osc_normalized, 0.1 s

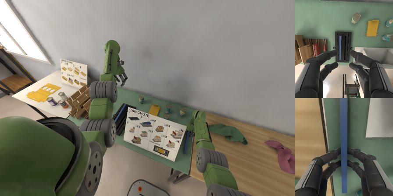R 600 -139 32, 0 0 -100, -1 100 0, 8, tips 18 -11 147, 18 13 147, -18 12 147, -18 -12 146. L 624 458 373, 0 0 -100, 1 -100 0, 29, tips 18 22 146, 18 -23 146, -18 -23 146, -18 23 146. Base. Camera 110 31 880, 64 25 -73, 37 -93 0

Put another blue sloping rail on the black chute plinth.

[-0.001, -0.002, 0.027, 0.000, 0.000, 0.000, 1.00, 0.000, 0.000, 0.000, 0.000, 0.000, 0.000, 0.000, 0.000, 0.000, 0.000, 0.000, 0.000, 0.000, 0.000, 0.000, 0.000, 0.000, 0.000, 0.55, 0.000, -0.016, 0.004, 0.000, 0.013, 0.000, 0.000, 0.013, 0.000, 0.000, -0.013, 0.000, 0.000, 0.000, 0.000]
